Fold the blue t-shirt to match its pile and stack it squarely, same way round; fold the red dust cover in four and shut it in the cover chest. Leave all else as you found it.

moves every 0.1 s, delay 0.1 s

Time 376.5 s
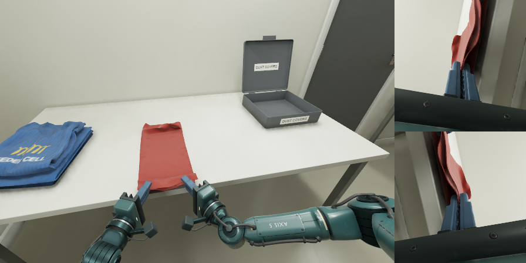C534 R490614351440503580499400504003e592586298 L461613345524503597501600496003e429618219 E489534

hold
hold
hold
R500497500500501499500 L500497500
R500494500499501499500 L500494500499500500500e505501500
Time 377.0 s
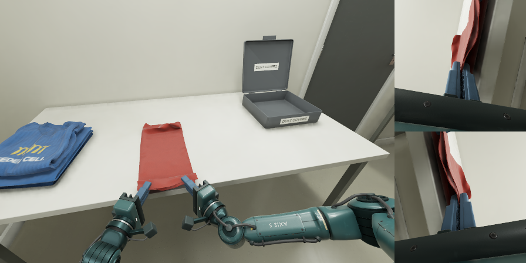C534 R490614351441504580499400504003e592586299 L461613345524503597501600496003e429618219 E489534

R500491500498500500500 L500491501498500500500e504501501
R501489501498500500500 L500489500498500500500e500500503
R500485501497500499500 L499485501497499500500e498500505
R500482501496500499500 L498482502496499499500e498500508
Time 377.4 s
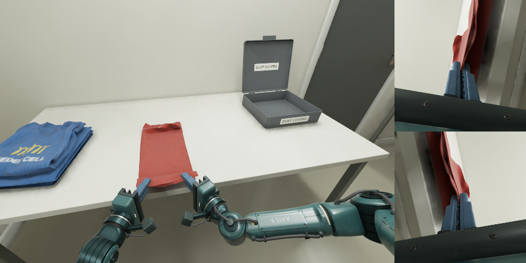C534 R490610351441506581498400507003e593584299 L461608345524506597501600494003e430618219 E489534

R500479502495500499500 L498479502495500499500e497500511
R500477503495500499500 L498477503495500499500e497500514
R500475503494500499500 L498475504494500499500e498499518
R500474504494500499500 L498474504494500499500e499498521
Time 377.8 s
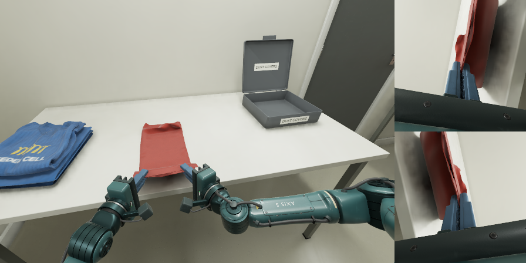C534 R490600352441513580497401514003e595578302 L460599346523513596503599486003e429618224 E489534

R500473506494500498500 L498473505493500499500
R499474507493500498500 L498474507493500499500
R499475509492500498500 L498474509493500499500
R499475511493501499500 L497474510493500498500
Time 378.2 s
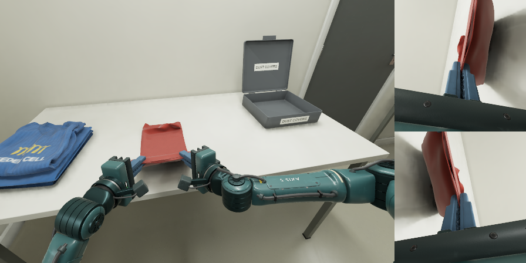C534 R489589354442523578495403524003e596569306 L459588348524522595504597476003e428617235 E489534

R498474512493501499500 L497474512493500498500
R498476512493500498500 L497475512493499499500e502488537
R498475513493500498500 L497475512493499499500e503486538
R498475512493500499500 L497475511493500499500e502484537
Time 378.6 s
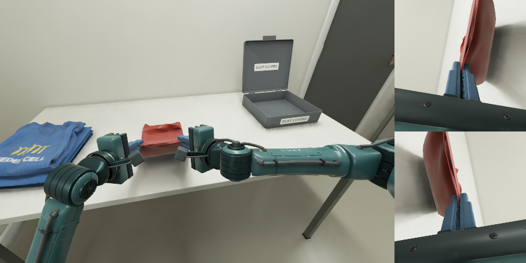C534 R489578359443532575493406534003e595559311 L459576353524531592507594466003e428613250 E489534

R498475511493500499500 L496475510493500499500
R498475510493500498500 L497474510493500499500
R499475509493500498500 L498474508493500499500
R499474508494501499500e496475504 L498474507494499499500
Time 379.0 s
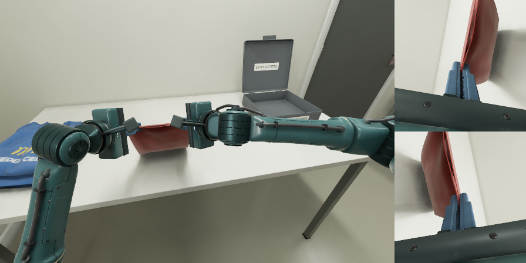C534 R487566364443541571491411544003e593548314 L458565358525540588508590456003e428605266 E489534

R499474507495501499500 L498473506495499499500
R499474506495500498500 L498473505495500499500
R500474506495500499500 L498473505495500499500
R500473506495500499500 L499472505495500499500
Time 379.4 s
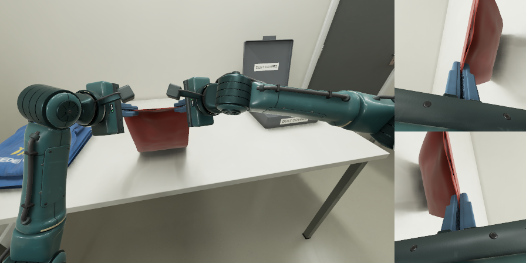C534 R487554366444547568490415551003e591539315 L457553360526547584510586449003e428594278 E489534

R500473506495500499500 L499473505495500499500e505473522
R500472505495501499500 L498473504495499499500
R500474504495501498500 L498473503495499499500
R500474504495500498500 L499472503495500499500
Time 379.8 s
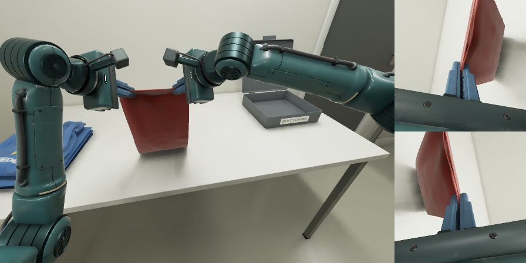C534 R486542368445553564489419558003e588531315 L457541362527553580512581443003e430582288 E489534

R500473503495500499500 L499472502495500499500
R501474502495501499500 L499473501495500499500
R501474500496501499500 L499473499496499499500
R501474499496500499500 L500474497496499499500
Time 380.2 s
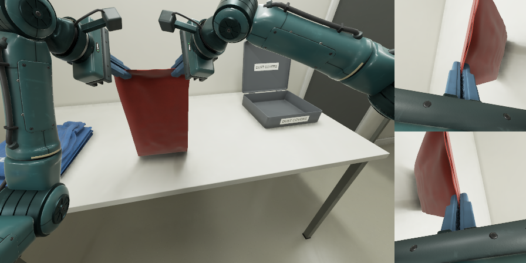C534 R486531369446559560487424564003e584524316 L457529363528559576513576437003e431569295 E489534

R502474497496500499500e493483497 L500474496496500499500e492470506
R502474495496501499500 L500474495496500500500e486469504
R501475493496501499500 L499475493496499500500e488469503
R502477492496500499500 L500477492497499499500e488473501
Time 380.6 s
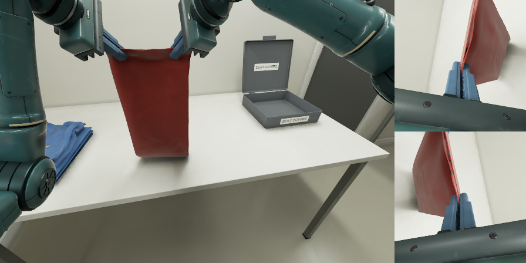C534 R487519367446563556486428568003e581517315 L457518361528563572513572432003e428555298 E489534

R503480493497500499500 L501480492497500499500e489474500
R502482494497501499500 L500482492497500499500e491478499
R502485494 L500485493497500499500e492481499
R502488495498500499500e500495498 L500488495e494485498
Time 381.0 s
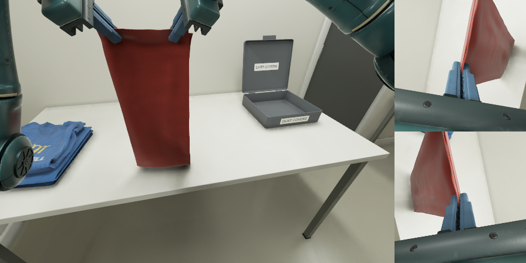C534 R487510364447566553486432572003e578512314 L458509357529566570514569429003e424544298 E489534

R502492497e497496499 L499491497499500500500e494488498
R501495498 L499495498e494492498
R501497499500501500500 L499497499
hold
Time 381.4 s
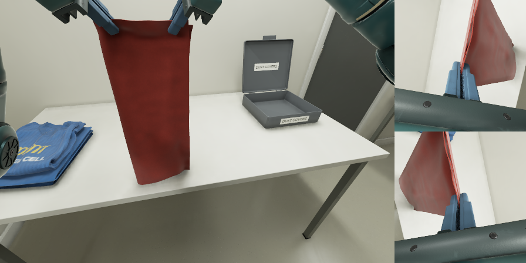C534 R487506362447567551485433573003e577510313 L458505356529567568514568428003e422538298 E489534

hold
L499501500
hold
hold
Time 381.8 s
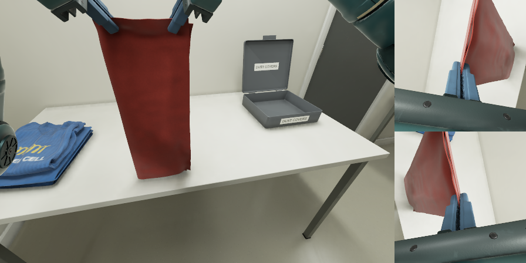C534 R487506362447567552485433573003e577509313 L458505355529567568514568428003e422538297 E489534

R501500502 L499499501
R501494502e501493500 L499494501e499493500
R501486501e501484500 L499486500e499485500
R502479500e500479500 L499479499500499500500e499479500
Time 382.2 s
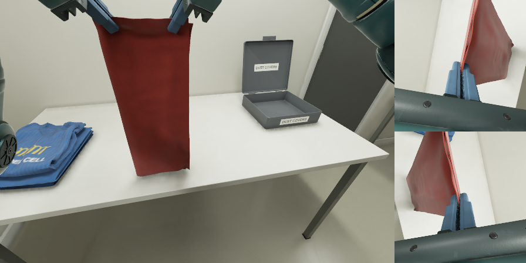C534 R487506362447567551486433573003e577510313 L458505356529567568514568428003e422539297 E489534

R502475501e498477499 L499475500e500475500
R501477501e498479500 L499477501e500477500
R501480501e499480500 L499480501e500480500
R501482501e500481500 L498482501500500500500e499482500
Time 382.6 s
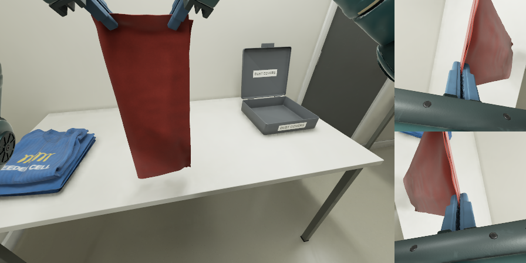C534 R487504362447567551485433573003e576510313 L458503355529567568515567428003e422537297 E489534

R501483501e501482500 L499483500e499483500
R501484501e501482501 L499483500e499483500
R501482501e501480500 L499481501e499481500
R501483501e501481500 L499484501e499483500
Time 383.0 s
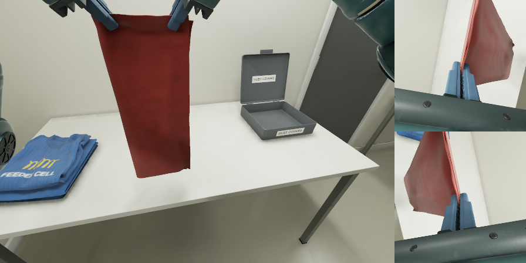C534 R487505362447567552486433573003e576510313 L458504355529567568515567428003e422538297 E489534

R501490501e502486501 L498490500e498490500
hold
L499501501
hold
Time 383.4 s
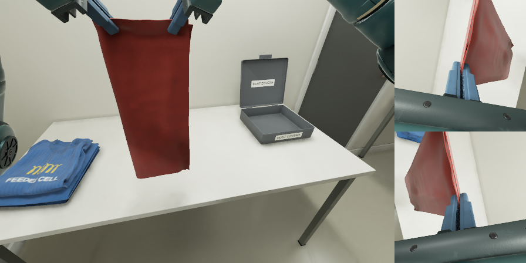C534 R487507362447567551485433573003e577509313 L458505355529567568515567428003e422538298 E489534

hold
hold
hold
hold
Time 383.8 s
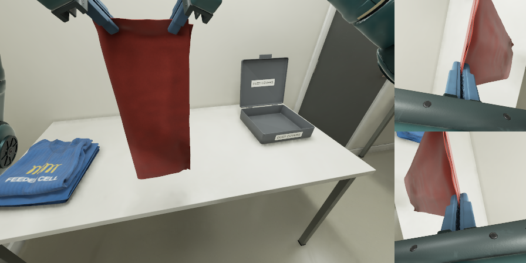C534 R487506362447567551486433573003e577509313 L458505355529567568515567428003e422538298 E489534

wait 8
B501499500
B501496500
B502494500
B503492500
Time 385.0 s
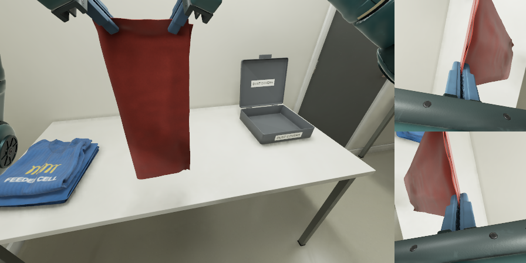C534 R487506362447567552485433573003e577509313 L458505355529567568515567428003e422538297 E489534

B504490500
B505488500
B506486500
B506484500
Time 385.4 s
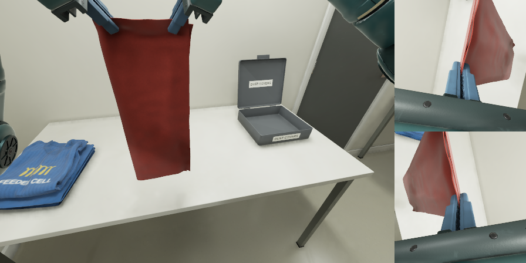C534 R487506362447567552485433573003e577509313 L458505355529567568515567428003e421538297 E489534

B507482500
B508480500
B508478500
B509476500
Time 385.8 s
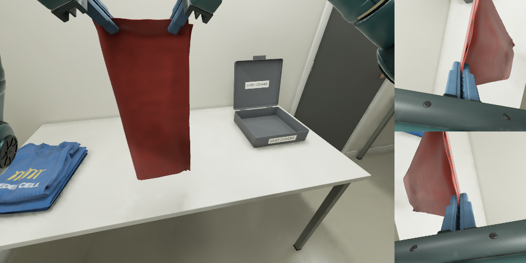C534 R487506362447567552485433573003e576509312 L458505355529567568515567428003e421538297 E489534

B510475500
B511473500
B511472500
B512470500
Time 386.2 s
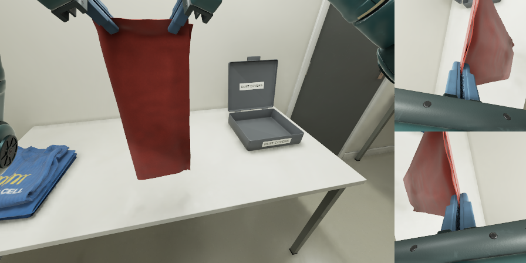C534 R487506362447567552485433573003e576509312 L458505355529567568515567428003e420538297 E489534

B512469500
B512467500
B513466499
B514465499
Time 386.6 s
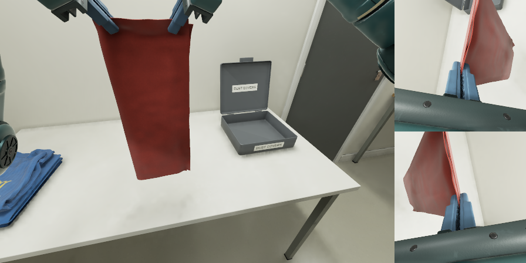C534 R487506362447567552485433573003e576509312 L458505355529567568515567428003e420538296 E489534

B514464500
B514463500
B514462500
B515462500
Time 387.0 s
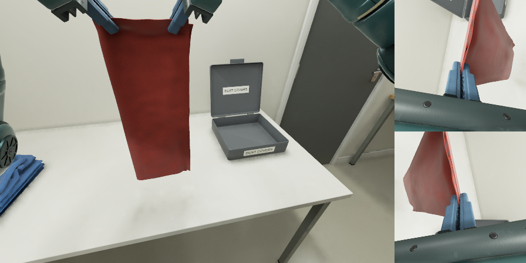C534 R487506362447567552486433573003e575509312 L458505355529567568515567428003e420538296 E489534

B515461500
B516461500
B516460500
B515460500
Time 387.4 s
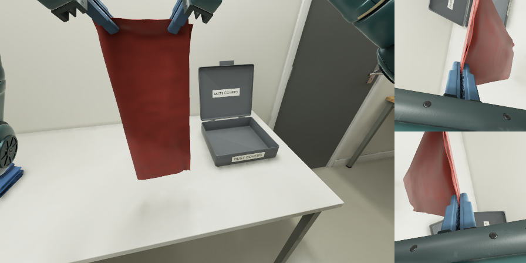C534 R487506362447567552486433573003e575509312 L458505355529567568515567428003e420538296 E489534

B515460500
B516460500
B516461500
R501501502 B515461500
